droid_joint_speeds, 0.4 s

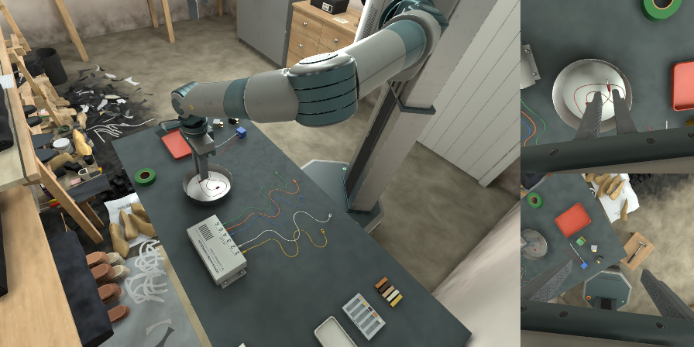R joints 115 -4 -97 56 -65 97 -120, 655 95 1202, 0 0 -100, 0 -100 0, 128. L joints 99 56 -122 92 94 -65 74, 610 439 848, 0 1 -100, 64 -77 -1, 20. Torso joints 711. Camera 419 971 1476, 1 -66 -75, -100 -8 5

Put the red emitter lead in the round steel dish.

[0.00, 0.00, 0.00, -0.01, 0.00, 0.01, -0.01, 0.00, 0.34, 0.05, 0.03, 0.08, 0.16, -0.31, -0.03, 0.85, -0.002]
